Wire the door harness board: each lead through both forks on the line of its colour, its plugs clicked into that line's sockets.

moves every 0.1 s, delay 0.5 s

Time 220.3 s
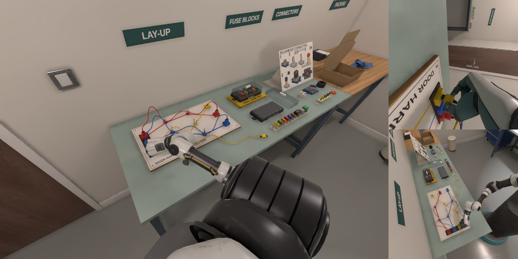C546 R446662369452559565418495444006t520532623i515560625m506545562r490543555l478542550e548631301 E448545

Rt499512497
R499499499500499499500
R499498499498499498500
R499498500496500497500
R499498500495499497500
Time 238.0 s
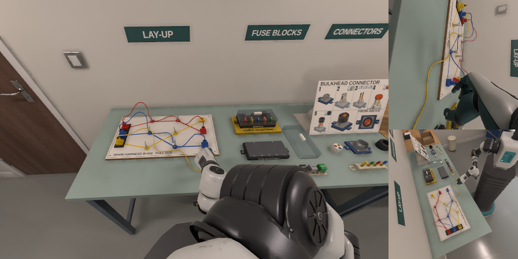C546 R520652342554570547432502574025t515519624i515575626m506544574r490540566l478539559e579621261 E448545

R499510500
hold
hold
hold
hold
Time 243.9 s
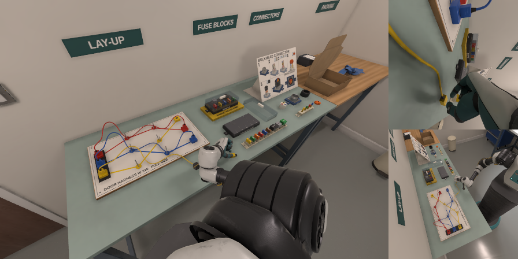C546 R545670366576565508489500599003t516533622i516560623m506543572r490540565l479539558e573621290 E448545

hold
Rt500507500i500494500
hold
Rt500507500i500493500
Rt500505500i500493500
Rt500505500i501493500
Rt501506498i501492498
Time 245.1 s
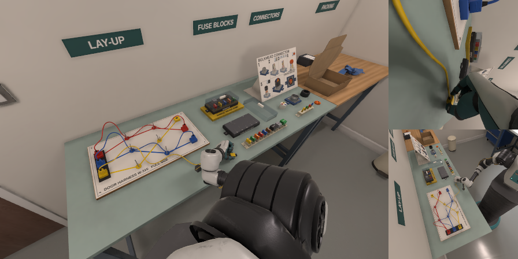C546 R547674367576565508489500599007t515531625i515563627m506543574r490540566l479539560e573623289 E448545

Rm500500497r500500497l501500498
Rm500500497r500500497l500500498
R499497500t502515495m500500497l500500498
R498490501m500500497r500501497l500500498
R496480504500500499500
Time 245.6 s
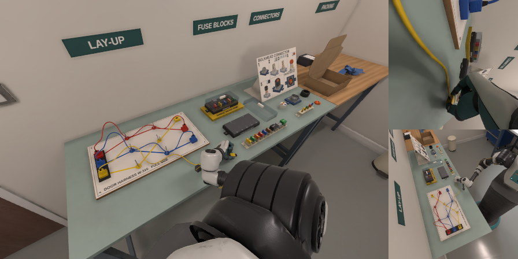C546 R547674366576565508489500599006t515532624i515561626m506544571r490540563l479539557e573623289 E448545

R489469515499498496500m500500497l500501498
R481462528497497494500
R475457539496495492500m500501498r499501499
R474456542495495492500
R479451538496496493500t502516495i503484494r500501499l500501499
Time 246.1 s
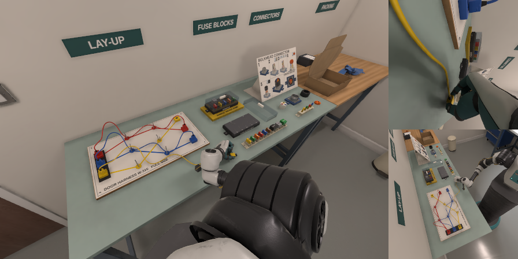C546 R547673367576565508489500599006t515531624i515561626m507544566r490540559l479540553e573622290 E448545

R486445532498497495500t502519494i503481493r500502499
R493440527499498497500t502517494i503483494
R496439525499499498500t501514495i502486495
R497438524499499498500
R497438523
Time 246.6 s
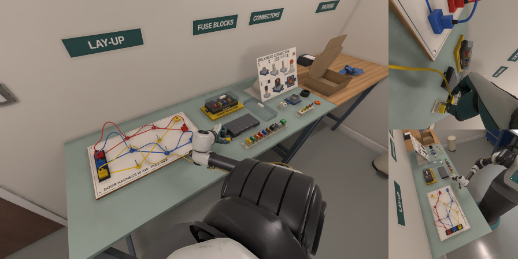C546 R539655380581558510484506598006t515531624i515561626m507545563r490541557l478541551e566620303 E448545

R496438523500499498500
R496441523500499498500
R497451519t502516496i503485495
R498462514500499499500t502519494i503482493
R498479507t503522492i504479491
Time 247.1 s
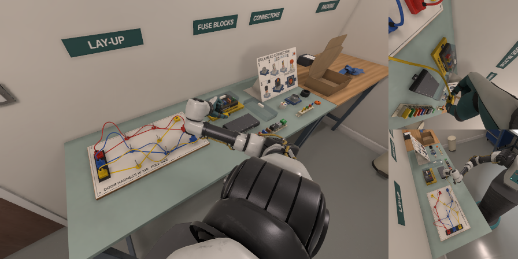C546 R535627395584553510481511598006t515531624i515561625m507545563r490543556l478542551e564607321 E448545

R499491502t502520493i503481492
Rt502514496i502487496
hold
hold
hold
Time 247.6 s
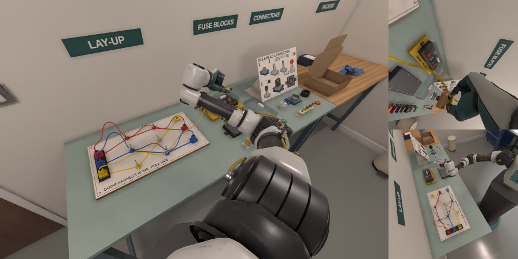C546 R534601405585552511480512597006t515531624i516561626m507545563r490543556l478542551e558598331 E448545

hold
R499498498
hold
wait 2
R499509494
R500520489500501501500
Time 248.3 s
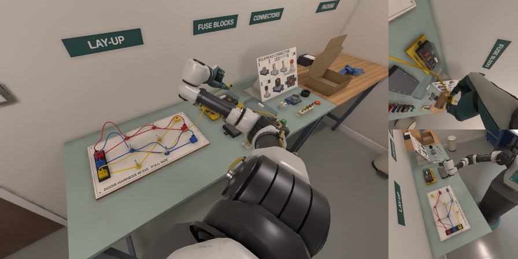C546 R534599406585551512480512597006t515532624i516561626m507545563r490543556l478542551e556598332 E448545

R501535483
R501544479501501501500t502516495i502484494
R501550477501501502500t502514496i502485495
R502550477501501503500t502517495i502483494
R502546478501501502500t502516495i502484494
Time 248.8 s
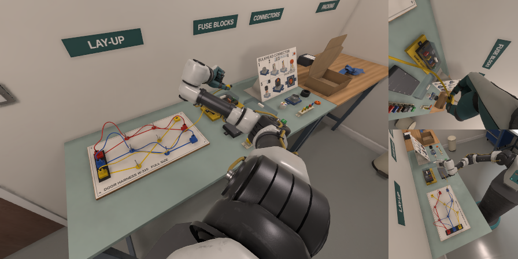C546 R534600405585551512480512597006t515532624i516561626m507545563r490543556l478542551e557598331 E448545

R503545479501502502500t502514496i502486496
R503543480501502503500
R504542481501502503500
R504540481501502503500i503485495
R504539482502502503500
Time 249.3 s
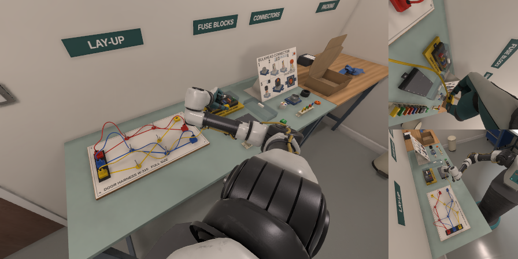C546 R535622396584553511481510598006t515532624i515561626m507545563r490543556l478542551e566601324 E448545

R503532485502501503500
R502523488501501502500
R501512494
hold
hold
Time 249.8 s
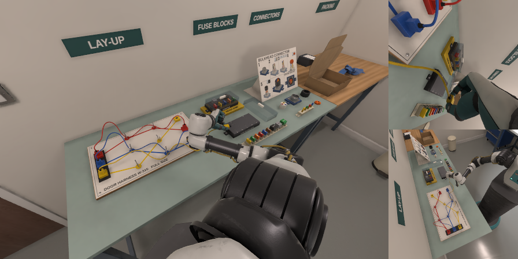C546 R537645386582557509484507598006t516532624i515561626m507545563r490543556l478542551e566615311 E448545

hold
R499498499 B499500500
B491501500
B476502500
B460502500
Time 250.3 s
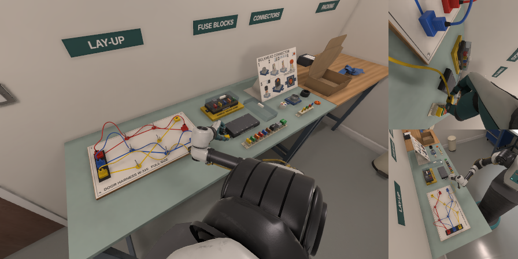C546 R539655381580559509485505599006t516532624i516561626m507545563r490543556l478542551e566620304 E448545

B452503500
B452503500
B460502500
B474501500
hold
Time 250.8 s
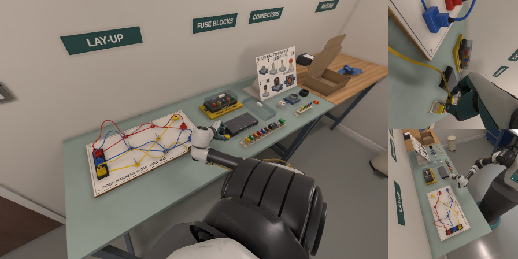C547 R540656380581559509485506599006t516532624i516561626m507545563r490543556l478542551e568620303 E448545

hold
hold
hold
hold
hold
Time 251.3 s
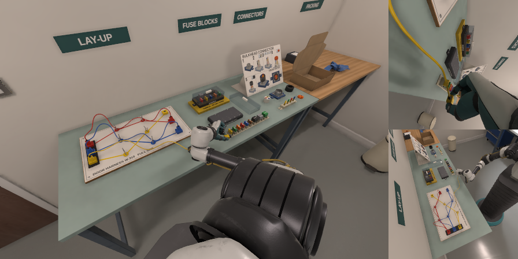C546 R537655383580559509485505599006t516532624i516561626m507545563r490543556l478542551e562620307 E448545

hold
hold
hold
R497488505499499498500
R496475509498498496500
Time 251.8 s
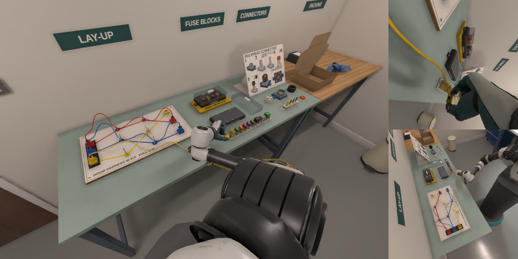C546 R539655381580559509485505599006t516532624i516561626m507545563r490543556l478542551e567620304 E448545

R495458516497496494500
R494448519496496493500
R493441522496495492500
R491441520496496492500
R490443519497496493500
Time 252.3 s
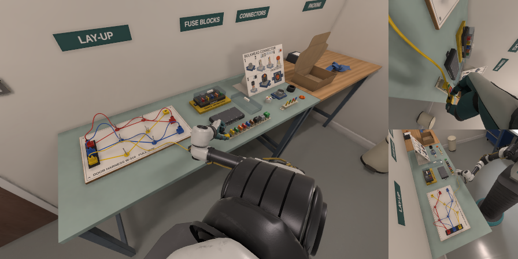C546 R539653382581558509484506599006t516532624i516561626m507545563r490543556l478542551e567619305 E448545

R489445517497497494500
R489445516498497495500
R489446515498497496500t503517494i502483493
R490455512498498496500t503520493i502480492
R492466509499498497500t503523491i503477490
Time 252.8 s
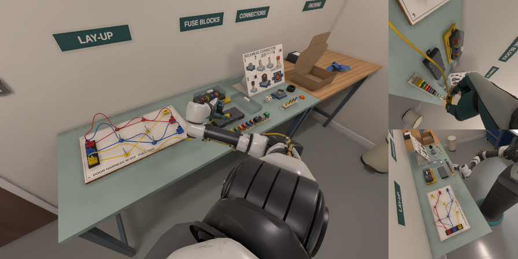C546 R536627392587548512479515597006t516532624i516561626m507545563r490543556l478542551e566607319 E448545

R495483504499499498500t503526490i505475489
R498492501t502524491i504476490
Rt502516495i503484494
Rt501513496i499486495
Rt504513496i494485494
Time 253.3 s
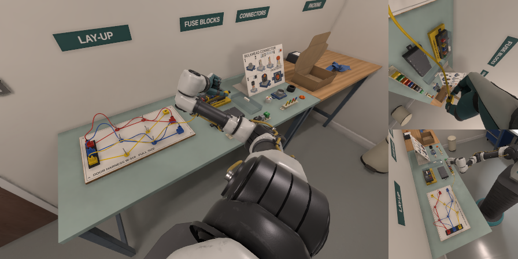C546 R531602400589543514476521595006t516532624i515561625m507545563r490543556l478542551e555604329 E448545

Ri500485495
hold
hold
hold
hold
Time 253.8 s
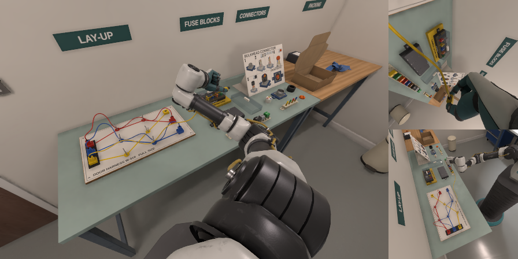C546 R531599401590542514475521594006t515532624i516561626m507545563r490543556l478542551e550605330 E448545

hold
R497494498502500496500
R494489497503500492500t500514496
R490484496504500488500
R488479496504500485500
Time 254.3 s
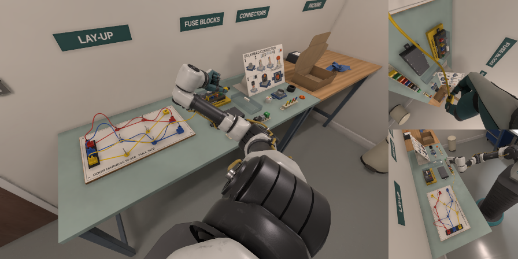C546 R531599401590542514475521595006t517532624i515561626m507545563r490543556l478542551e551606330 E448545

R487477495505500482500t500516495i502484494
R487477495505500482500t500514496i502486495
R490481496504500485500t500517495i503483494
R493485497503500489500t501516495i503484494
R497491498502500494500t500514496i502486495
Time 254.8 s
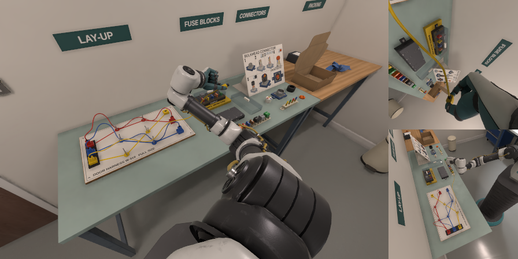C546 R529595400594530516478520595006t517531624i515561626m507545563r490543556l478542551e543611329 E448545

hold
R500497498
hold
hold
hold
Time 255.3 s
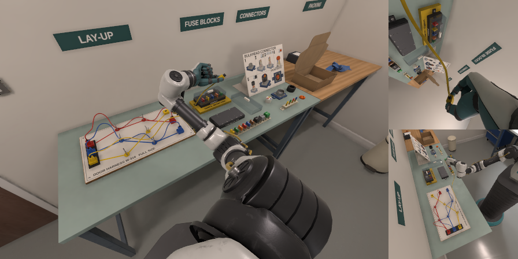C546 R524585399598505517482519597006t516531624i516561625m507545563r490543556l478542551e530617326 E448545

hold
R501498498
hold
hold
hold
